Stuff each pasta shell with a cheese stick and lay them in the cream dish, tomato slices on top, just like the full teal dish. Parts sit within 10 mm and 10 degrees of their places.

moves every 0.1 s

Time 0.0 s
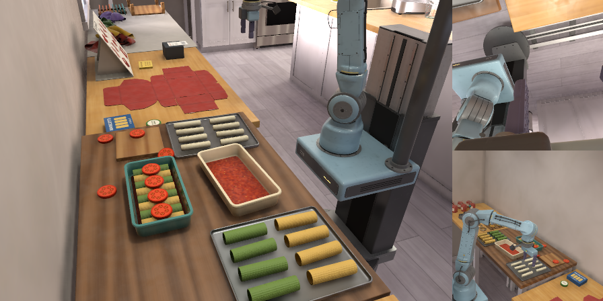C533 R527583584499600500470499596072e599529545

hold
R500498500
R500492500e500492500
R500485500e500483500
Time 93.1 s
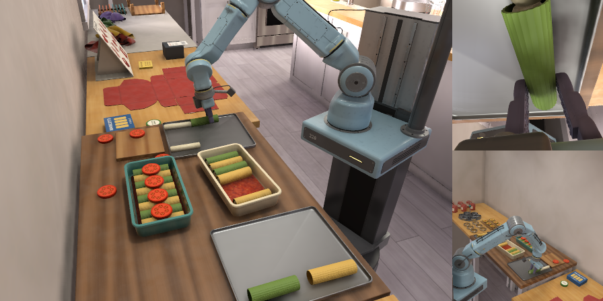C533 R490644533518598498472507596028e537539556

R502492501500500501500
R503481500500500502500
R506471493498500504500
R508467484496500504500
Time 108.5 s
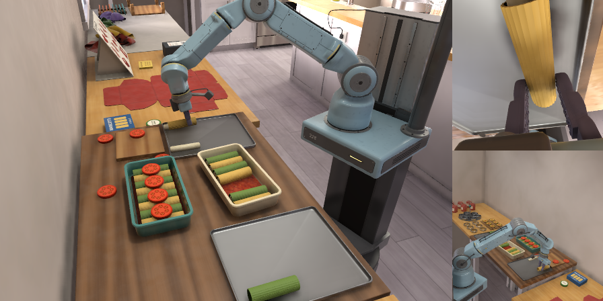C533 R469644528517599504474500597028e528548542

R484501496
R492500498
hold
R500500500
hold
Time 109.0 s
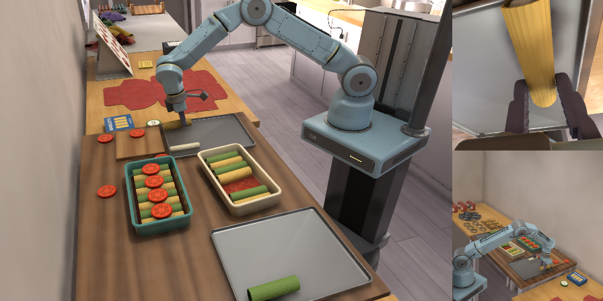C533 R466644527516599504474500597028e526551541

hold
R502491500500500501500
R504482499499500502500
R507471495498500503500
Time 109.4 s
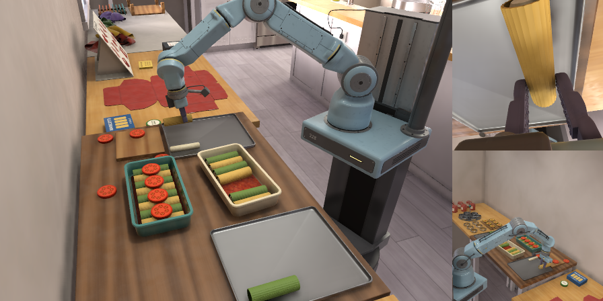C533 R467640527515599504474500597028e528548541

R511467487497500504500
R518476473495499502500e517477500
R525490460493498498500
R527498454492498496500
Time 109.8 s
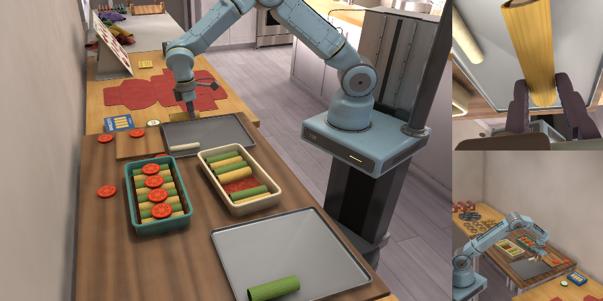C533 R475630516513599496472507596028e535538541

R528499453493499496500
R528498453493498496500
R527498453492498496500
R527499453492498496500
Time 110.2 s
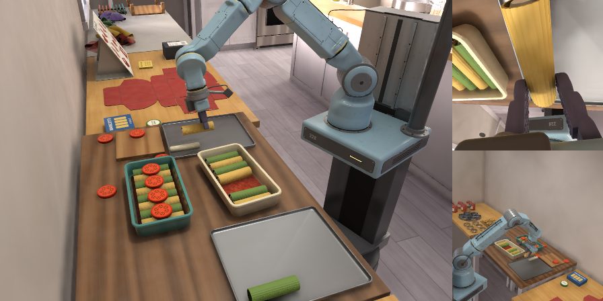C533 R487630495519597486471520594028e537535536

R527499453493498496500e501499491
R527499453493498496500e500501491
R527499454492498496500
R528498453492498497500
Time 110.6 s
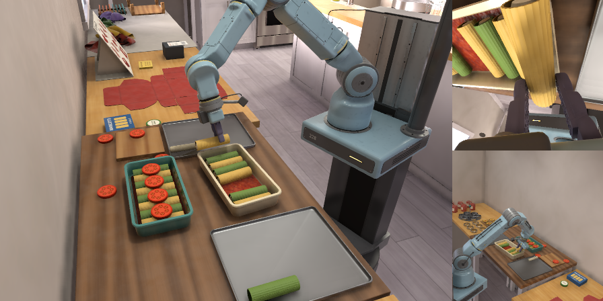C533 R501629471526593474469533589028e537536531

R528498453493499496500
R528498453493498496500
R527499454492498496500
R525498456492499497500
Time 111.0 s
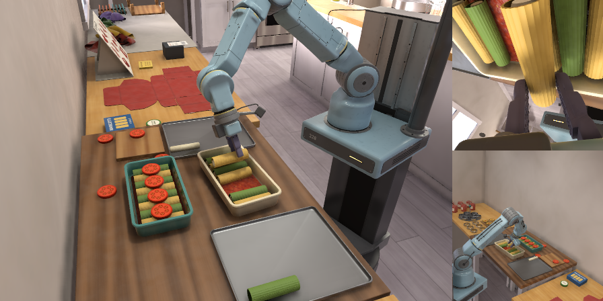C533 R513628451532588465469545584028e536537524

R523498460493499497500
R519499469495498497500e495508490
R512499480497499498500
R505499491
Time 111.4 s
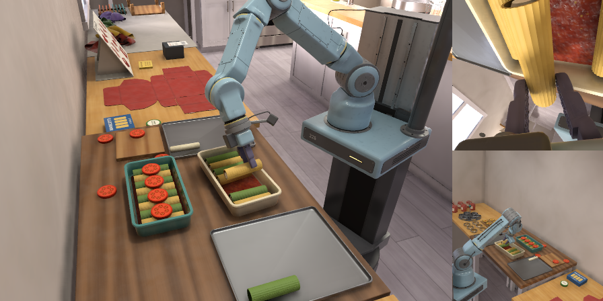C533 R520628439535585460470551581028e535540519

R502500497499500500500
hold
hold
hold
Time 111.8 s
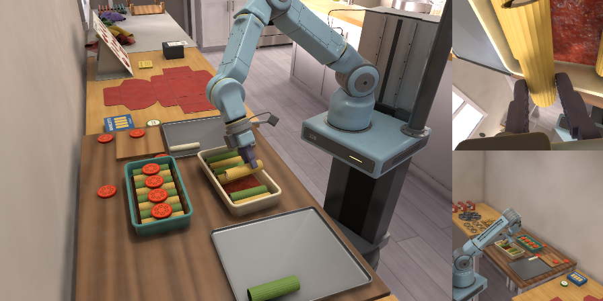C533 R520628438535584459470552580028e535540519

R499505501502500501500
R498511501504499501500
R499518501506499502500
R499524502506499502500
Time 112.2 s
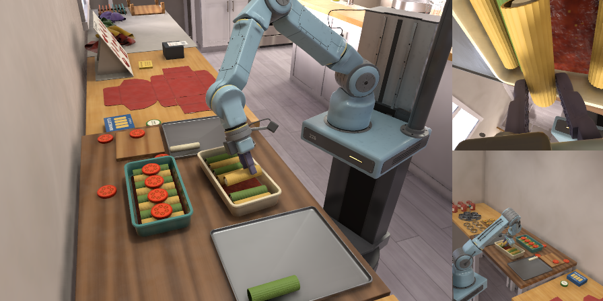C533 R520634439534587465468545583028e535541515

R500523501
R500520499
R502512496
R503505495
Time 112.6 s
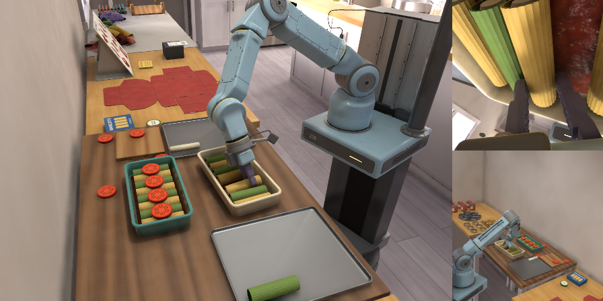C533 R520641438534588467467544584028e532545512

R501501497
R500500499500500500504
hold
hold
hold
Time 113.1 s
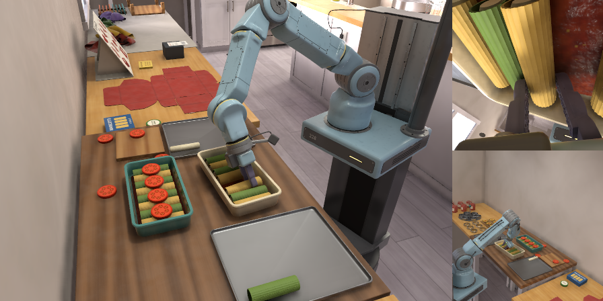C533 R520642437534588467467544584028e532546511

hold
hold
hold
hold
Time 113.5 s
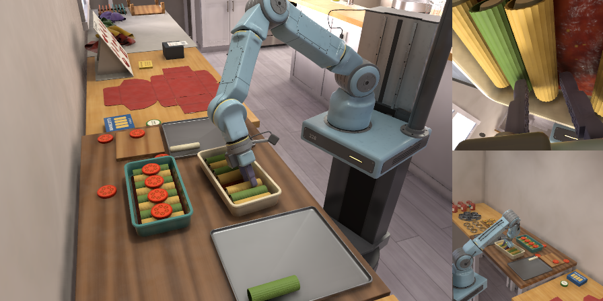C533 R520641437534588467467544584032e532546511

R498494502
R496486503
R497476503
R498469499501500501508
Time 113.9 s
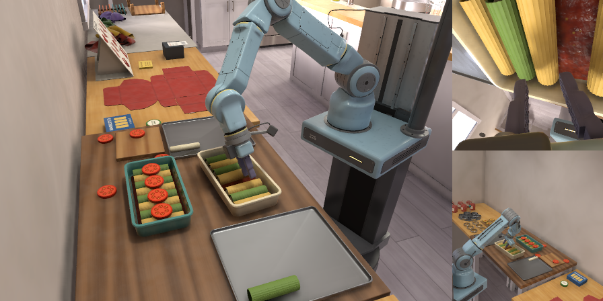C533 R519635438534588467467544584032e534542513

R502472485501501504500
R506480468502503506500
R509493456503503508500
R510502451503503509500
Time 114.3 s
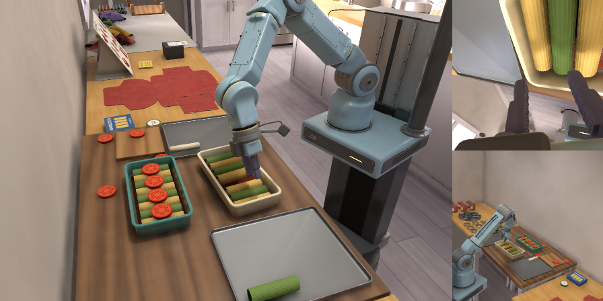C533 R522627423523592469466538586040e542537503

R511506451502504510500e516506458
R511507451502504510500
R511507450503504510500
R511506449503504510500
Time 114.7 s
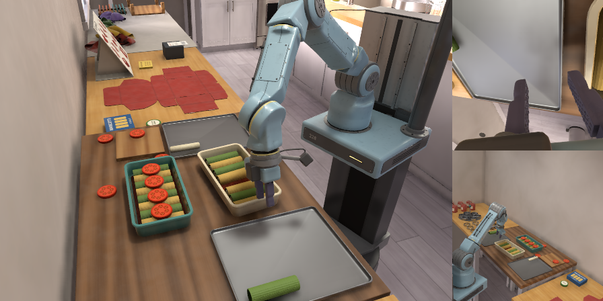C533 R527630401508596472467529590040e551541483

R510506450502504510500
R510506451502504510500
R511506450503504510500
R511506450503504510500
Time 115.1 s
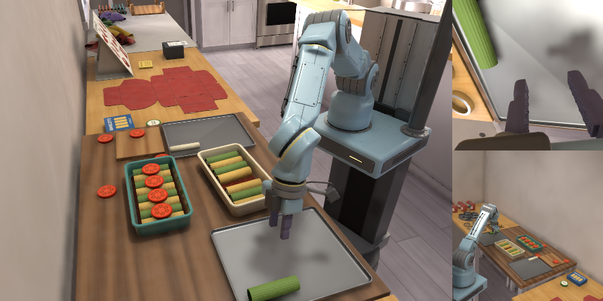C533 R532632379492597476468520593040e563550463

R510506453502503509500
R508505457502503508500
R506504467502503507500
R505503478501502505500
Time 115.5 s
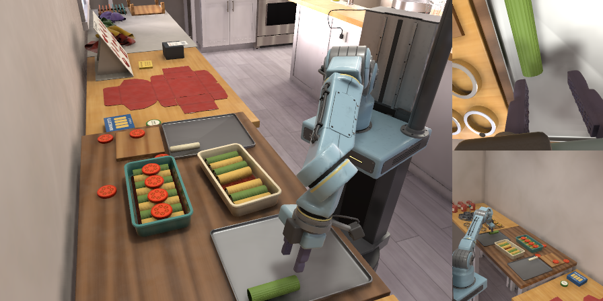C533 R535634363481596480470514594040e573566448

R502501490
R500501497
hold
hold
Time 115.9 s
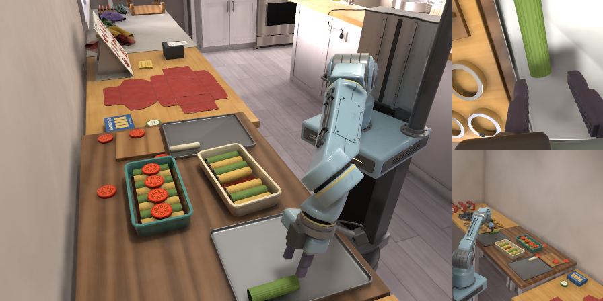C533 R536634361479596480471514595040e575569446

R497505498
R494511496
R493517494
R493519494
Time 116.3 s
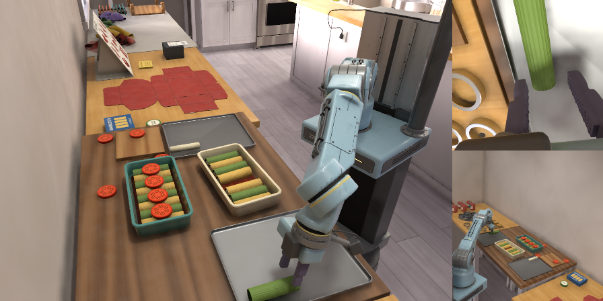C533 R534640359479596480471514595040e574575444

R495518496
R496514498
R498507499
hold
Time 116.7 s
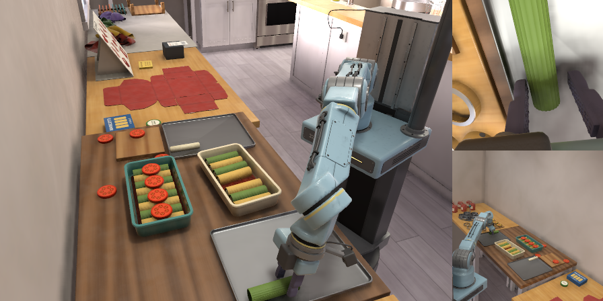C533 R532645358479596480471514595040e573582443

hold
R500500500500500500490
hold
hold
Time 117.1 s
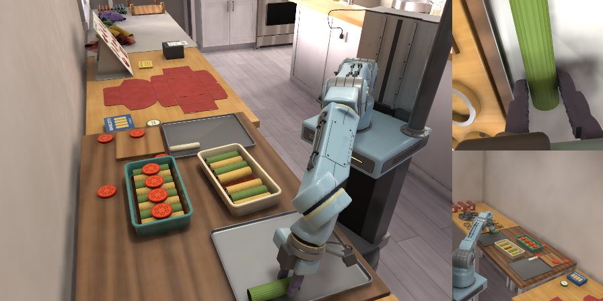C533 R532645358479596480471514595030e573582443

hold
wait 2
R500500500500500500497
hold
hold
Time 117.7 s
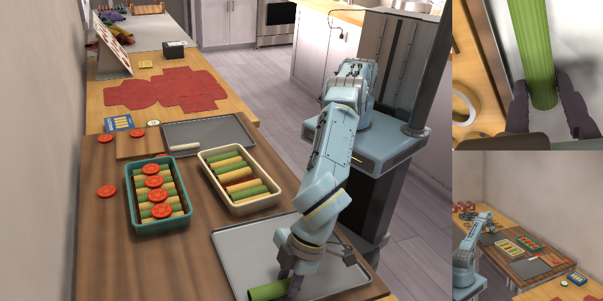C533 R532645358479596480471514595029e573582443

hold
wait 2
R501491501
R502481504
R502472512
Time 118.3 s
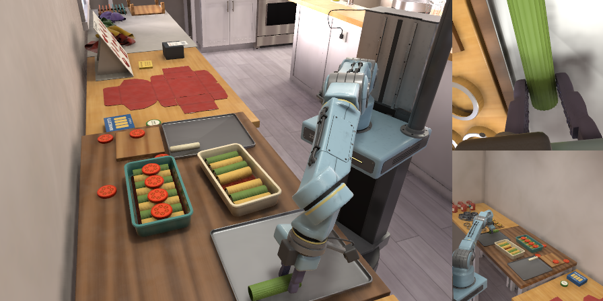C533 R533641358479596480470514595028e573578444

R500470521
R495480533500500499500
R491493541501500499500e487455529
R488498548501500499500
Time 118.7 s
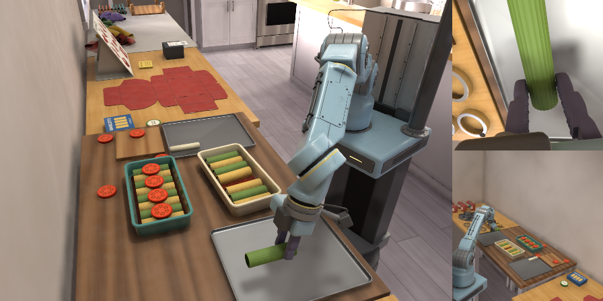C533 R530632372480596480471514595028e570557454

R488499551501500498500
R488499553502501498500
R487499554
R488499554502500499500
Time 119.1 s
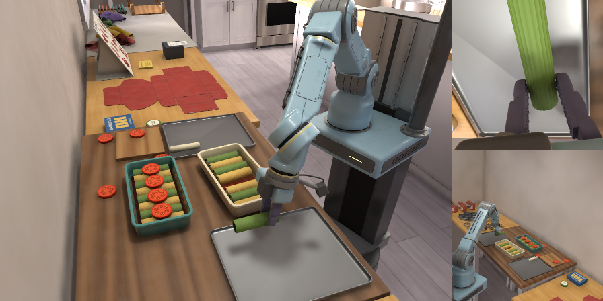C533 R525632395481596481472513595028e565542468

R488499554
R487499553501500498500
R488498553501500498500
R487498553502500499500
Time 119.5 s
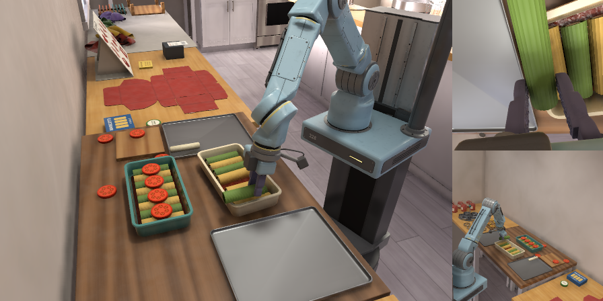C533 R519631419484597483472512595028e562532482

R488499553502500499500
R487499553
R487499554501500498500
R488499553
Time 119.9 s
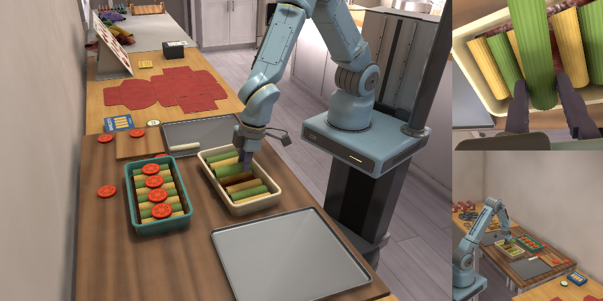C533 R514631439485598484472511595028e559525497

R487499553502501499500
R488499552502501499500e493493534
R488499552501500498500e493494536
R487500553501500498500e495495533
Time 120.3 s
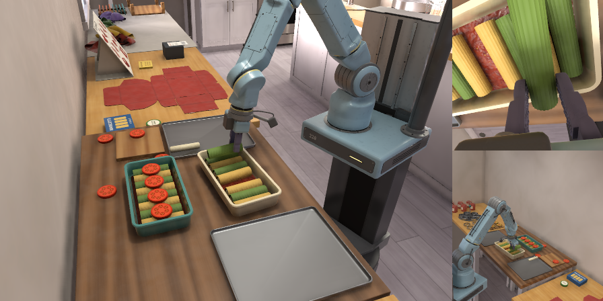C533 R508631466487598487473509596028e556522512

R487502552e495497532
R487504552501500499500e494499531
R487505553e494500531
R488506552502500499500e493502530
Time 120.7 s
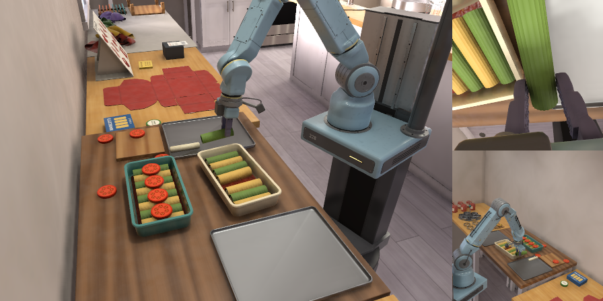C533 R502632490488599488473509596028e553521526

R489507549
R491507540501501499500
R493505528
R496503516501500499500
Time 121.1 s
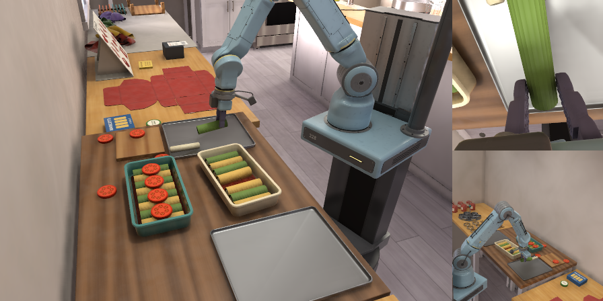C533 R498635507490599490474507596028e551522537

R498501506
R499500501500500500500
hold
hold
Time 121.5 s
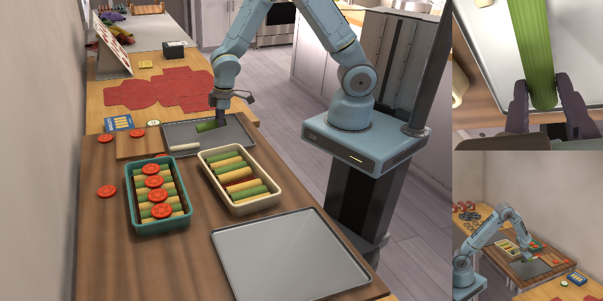C533 R498635509490599490474507596028e551523538

R501499498
R502497494501500496500
R502495490503500492500
R503493483504500487500
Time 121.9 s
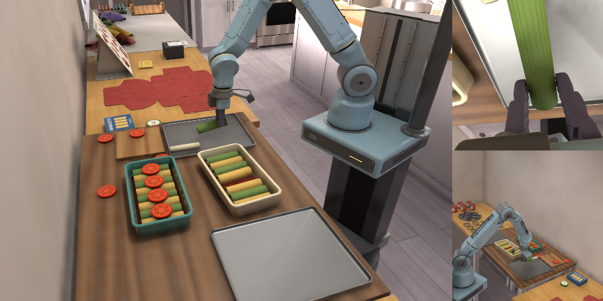C533 R498634507496600492474507596028e550523536

R505492478505500483500
R503494480505500482500
R500497484505500482500
R496502490504500484500
